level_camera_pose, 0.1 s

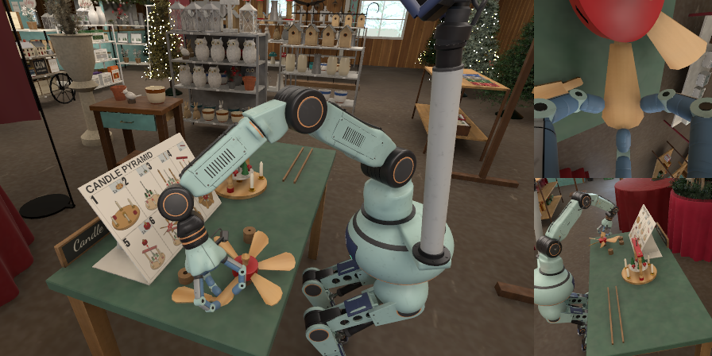R -85 570 474, 40 87 -27, 51 -46 -73, 44, tips 0 -32 133, 27 14 133, -24 14 133. Base. Camera 624, 1 47 88, 100 -2 0
R479642368540587473551454427044t500500500i500500500m500500500 B500500500

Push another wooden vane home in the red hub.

R483643367544587479561453436030t500522485i474481480m522485483
